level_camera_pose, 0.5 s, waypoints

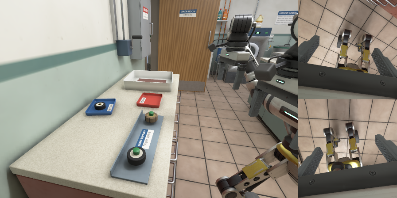R 322 190 574, 0 100 0, -6 0 100, 110. L 286 199 281, 0 100 0, -6 0 100, 110. Base. Camera 389, 0 43 90, 100 0 0
R580547394500600500494500600110 L571550320500600500494500600110 B500500500

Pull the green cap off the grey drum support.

R580548394500600500494500600110 B622492420
